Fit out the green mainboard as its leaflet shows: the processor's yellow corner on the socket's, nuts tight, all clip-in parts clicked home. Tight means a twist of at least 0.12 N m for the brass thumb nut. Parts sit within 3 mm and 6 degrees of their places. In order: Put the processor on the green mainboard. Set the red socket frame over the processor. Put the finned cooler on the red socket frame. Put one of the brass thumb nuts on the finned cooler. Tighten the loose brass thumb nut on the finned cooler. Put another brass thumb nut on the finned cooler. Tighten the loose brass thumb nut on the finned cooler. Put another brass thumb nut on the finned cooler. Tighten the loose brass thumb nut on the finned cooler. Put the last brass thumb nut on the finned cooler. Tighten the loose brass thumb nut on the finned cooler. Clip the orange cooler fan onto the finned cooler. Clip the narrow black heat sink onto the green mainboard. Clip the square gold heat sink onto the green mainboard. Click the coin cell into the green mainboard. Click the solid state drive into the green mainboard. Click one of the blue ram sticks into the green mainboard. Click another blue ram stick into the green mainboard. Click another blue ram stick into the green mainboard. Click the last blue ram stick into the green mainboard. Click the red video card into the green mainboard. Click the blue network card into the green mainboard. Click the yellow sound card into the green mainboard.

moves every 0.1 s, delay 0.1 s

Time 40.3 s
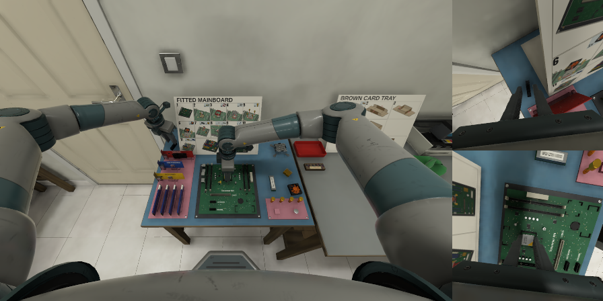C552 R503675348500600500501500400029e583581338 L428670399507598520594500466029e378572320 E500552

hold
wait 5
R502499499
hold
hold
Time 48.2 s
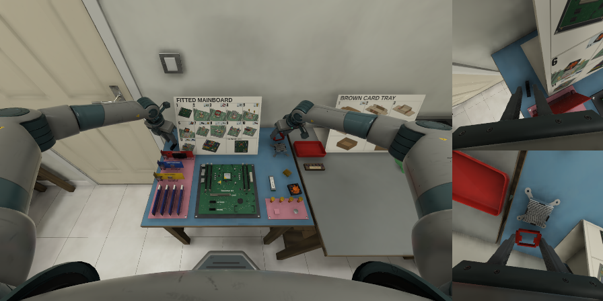C552 R572670408491593537403501474065e627579318 L428670399507598520594500466029e377572320 E500552

R458473444498487501500e512489493
R453475446498480501500e506489498
R449479447497474501500e501488503
R446481448497469501500
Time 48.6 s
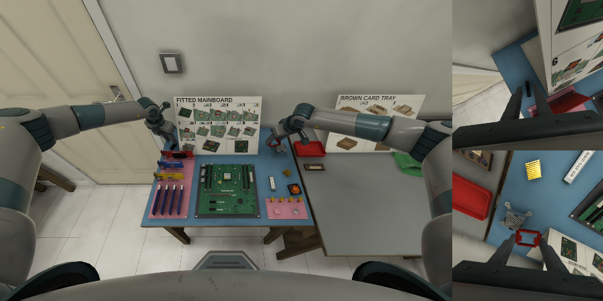C552 R560660390486593535407500463065e633576314 L428670399507598520594500466029e378572320 E500552

R442484450496466500500
R440486452496463500500
R438490454496461500500
R437493455496460500500
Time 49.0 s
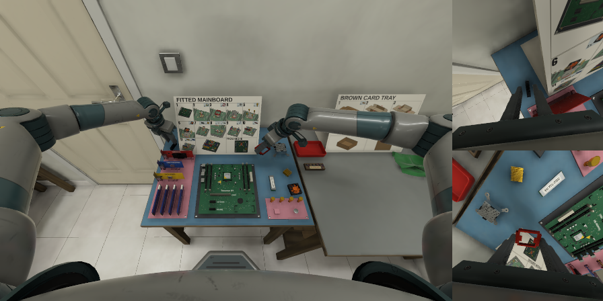C552 R540654372474594523430498429065e629572318 L428670399507598520594500466029e378572321 E500552

R436497457496461500500e462500528
R436502459497461499500e455500531
R437510461497463499500
R441519464497465499500
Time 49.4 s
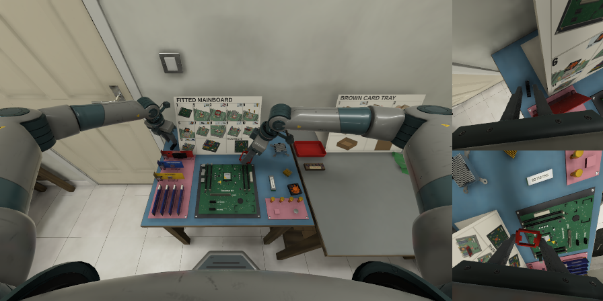C552 R519654359468595506468495405065e616572327 L428670399507598520594500466029e378572320 E500552

R451529471498473499500
R463538479499481499500
R478538488500489500500
R490533494
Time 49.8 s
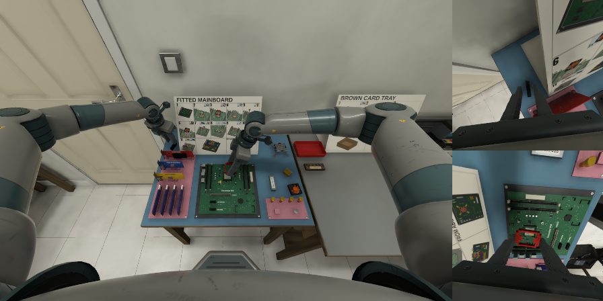C552 R505662350470595494495493400065e605577332 L428670399507598520594500466029e378572320 E500552

R497520497
R501511498500500500500
R501503499
hold
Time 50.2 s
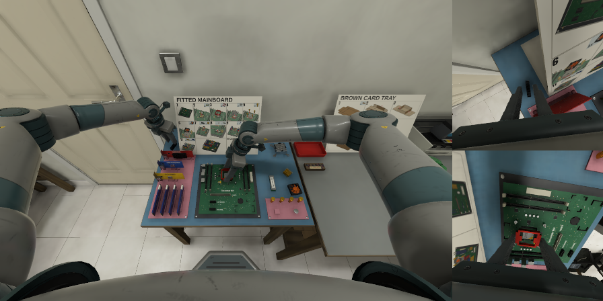C552 R501671349470595493500493400065e601583332 L428670399507598520594500466029e378572320 E500552

hold
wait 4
R501499500
hold
hold
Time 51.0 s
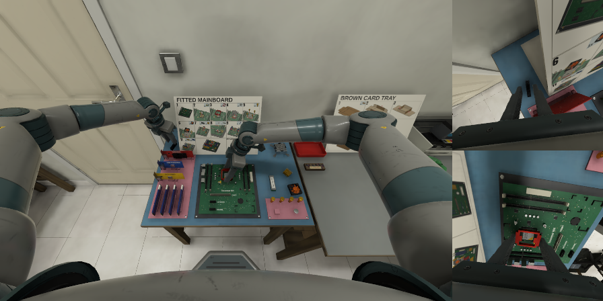C552 R502671349470595493500492400065e601583332 L428670399507598520594500466029e378572320 E500552

hold
R501501499
R501504499
R501506498
R501506498
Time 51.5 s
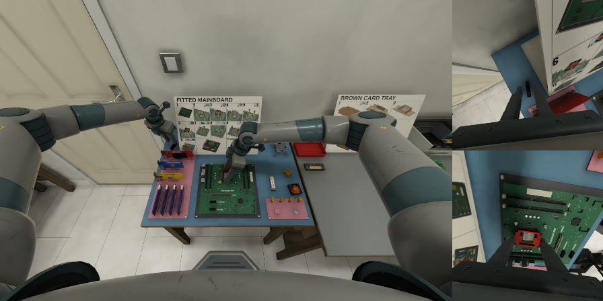C552 R502672349470595493500492400065e601583332 L428670399507598520594500466029e378572320 E500552

R502504497
R504502495501500501500
R504501495503500503500
R504501496504500505500
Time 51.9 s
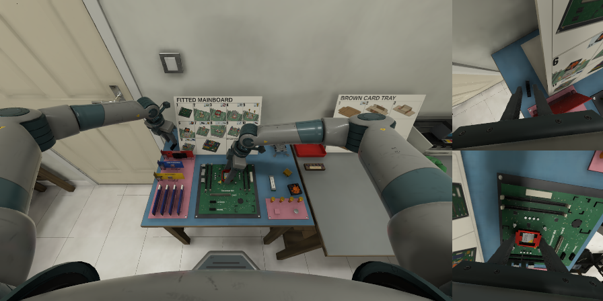C552 R502674348469595494500494400065e602585331 L428670399507598520594500466029e378572320 E500552

R503501497505500505500
R503501497505499505500
hold
R503500497502500502500
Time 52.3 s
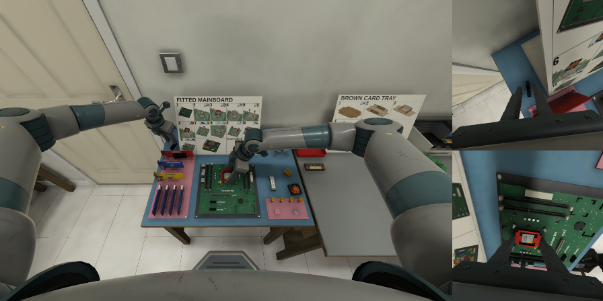C552 R502674348463593499500499400065e606586329 L428670399507598520594500466029e378572320 E500552

hold
hold
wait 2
R502502498
R502504498e496499502
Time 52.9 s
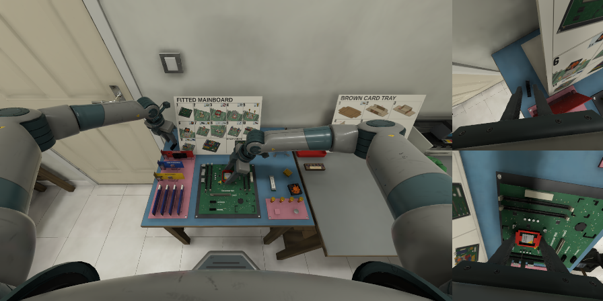C552 R503674348462593501500501400065e607587327 L428670399507598520594500466029e378572320 E500552

R502507498
R501507499
R501509499
R501511499
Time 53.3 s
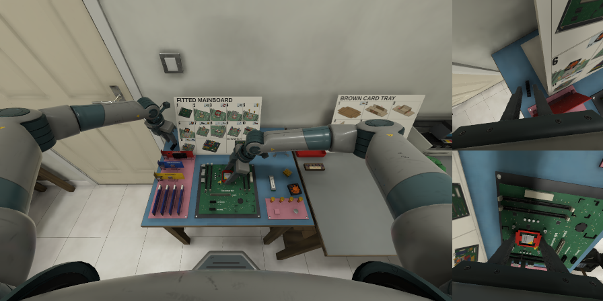C552 R502675349462593501500501400065e606587329 L428671399507598520594500466029e378572321 E500552

hold
hold
R501507499
R501504499
R501500499
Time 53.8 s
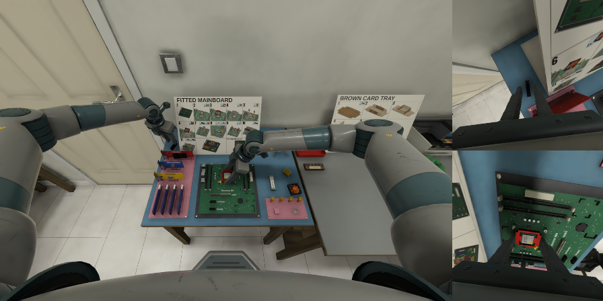C552 R502676349462593500500500400065e606587329 L428671399507598520594500466029e378572321 E500552

R501497499
hold
hold
hold
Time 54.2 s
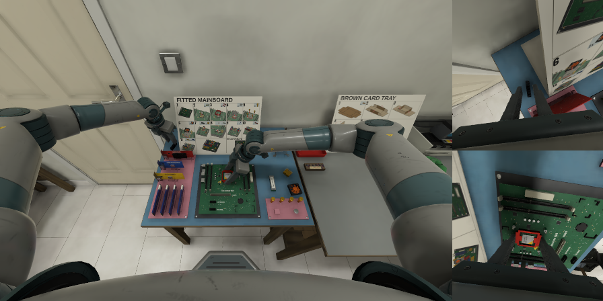C552 R502675348462593500500500400065e606587328 L428671399507598520594500466029e378572320 E500552

R501497499500499500510
R501497499500499500507
hold
R501499499500500499500
hold
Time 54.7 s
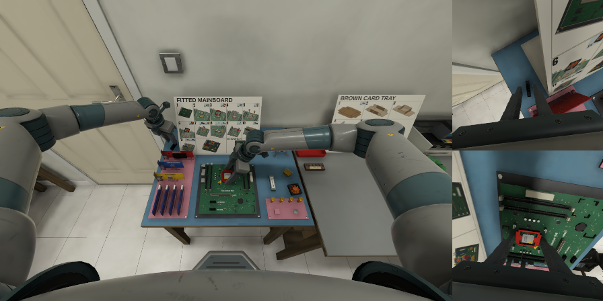C552 R502675349462593500501500400072e606587328 L428670399507598520594500466029e378572320 E500552

hold
hold
R502488499
R506478501
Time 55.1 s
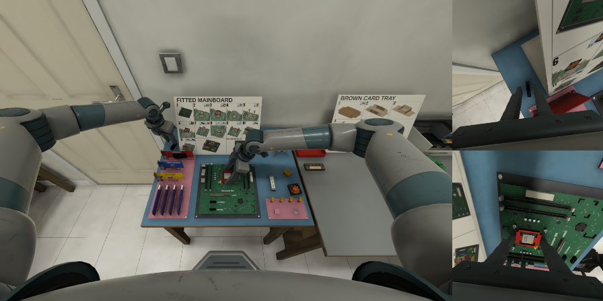C552 R502675349463593500501500400072e606586328 L428671399507598520594500466029e378572320 E500552

R521473511500500498500
R537477520500499495500
R551484530500499493500
R559489533500498491507e520476496
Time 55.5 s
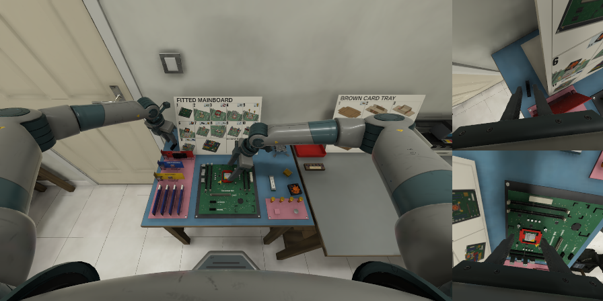C552 R508668352465594500501500400072e610581328 L428671399507598520594500466029e378572320 E500552

R562493536500499491500e518477496
R564495536500498490500
R564498536500498489500
R564498536501498489500
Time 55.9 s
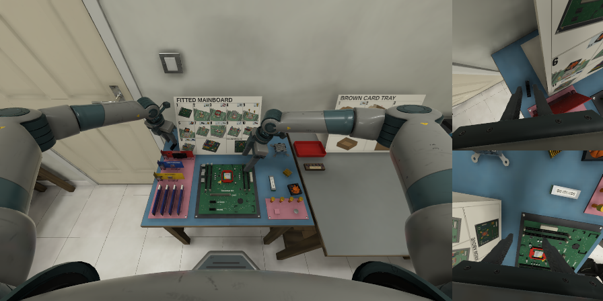C552 R527665363474597499503500400079e617574327 L428670399507598520594500466029e378572320 E500552

R564499536501498489500
R564500537501499489500
R564501536501499489500
R563502536501499489500
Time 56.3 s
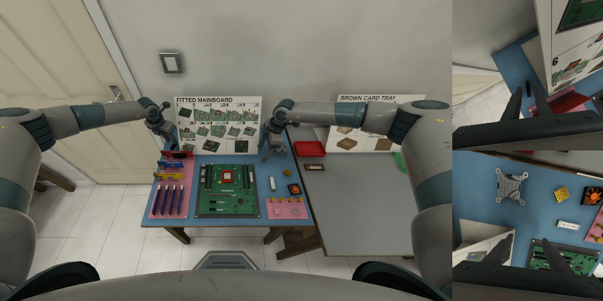C552 R550665377487599499505500400079e620569325 L428670399507598520594500466029e378572320 E500552

R559502534501499490500
R554502531501499492500
R543503525501499494500
R533503519e495500503
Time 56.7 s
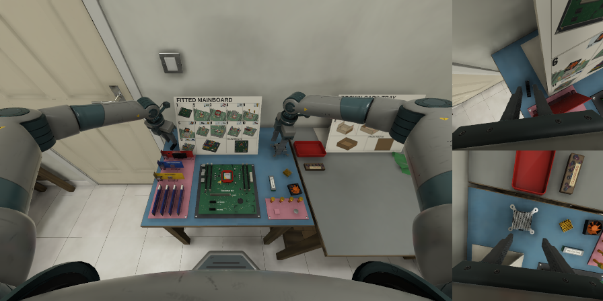C552 R567666387496600500506500400079e620569325 L428670399507598520594500466029e378572320 E500552

R519502511
R510501505
hold
hold
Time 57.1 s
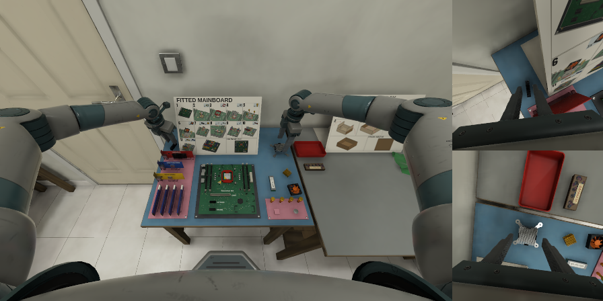C552 R576668392499600500507500400079e620568325 L428671399507598520594500466029e378572320 E500552

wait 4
R499498499
hold
hold
R499506499500500499500
R498512499
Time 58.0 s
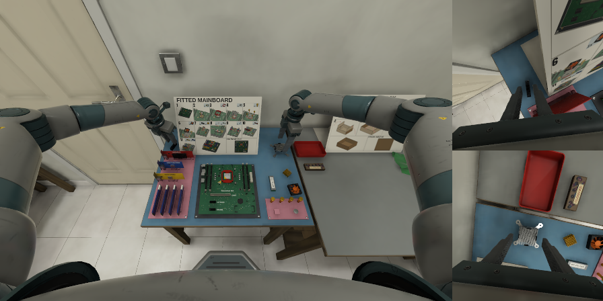C552 R576668392499600500507500400079e620568325 L428671399507598520594500466029e378572320 E500552

R499517498
R499517499
R500516498
R499515498
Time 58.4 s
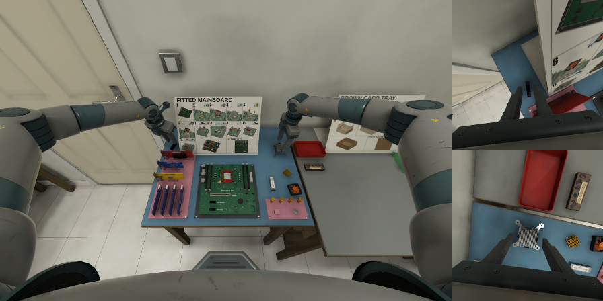C552 R575673392500600500507500400079e618572326 L428671399507598520594500466029e378572320 E500552

R500514499500500500500
R500514499
R500510499
hold
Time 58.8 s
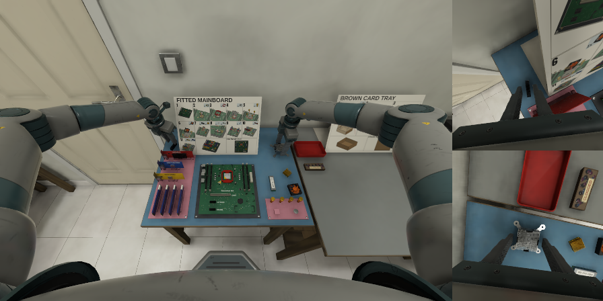C552 R575677392500600500507500400079e617574326 L428671399507598520594500466029e378572320 E500552

hold
hold
R500499499500500500460
R500499499500500500460
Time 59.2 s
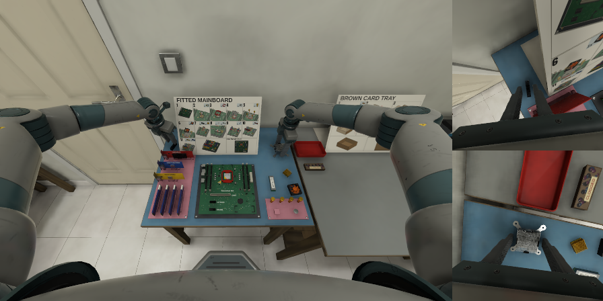C552 R575679392500600500507500400079e616575326 L428671399507598520594500466029e378572320 E500552

R500499499500500500460
R500499499500500500490
R500499499500500500490
R500499499500500500490
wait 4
R499492490
R495484481500499500500
R486476468500498500500
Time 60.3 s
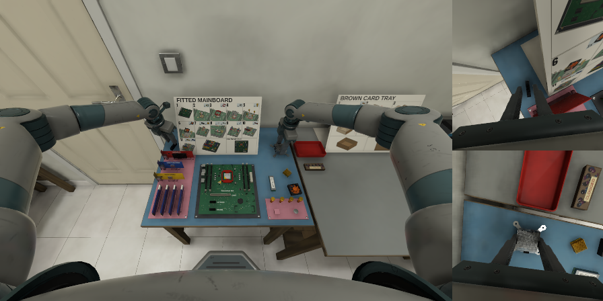C552 R575679392500600500507500400056e616575326 L428671399507598520594500466029e378572320 E500552

R474472458500494500500
R462474453500485500500
R452477454499475500500
R445483457499466500500e487490511
